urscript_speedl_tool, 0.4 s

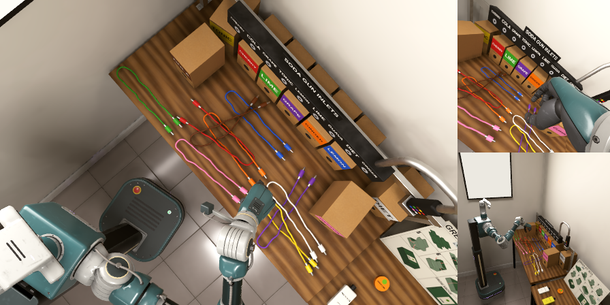R 76 994 -31, 1 99 10, 62 -9 78, 15, tips 15 25 125, 15 68 125, 6 44 74, -10 40 66, -21 39 59. Base. Camera 1338, 1 100 9, 100 -1 0

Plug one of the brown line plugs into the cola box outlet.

speedl(in_tool([-0.005, 0.163, 0.150, -0.22, -0.06, 0.01]), a=5)
rq_move(215)
set_thumb([0.000, 0.000, 0.000])
set_index([0.000, 0.000, 0.000])
set_middle([0.000, 0.000, 0.000])
set_ring([0.000, 0.000, 0.000])
set_little([0.000, 0.000, 0.000])
set_base([0.000, 0.000, 0.000])
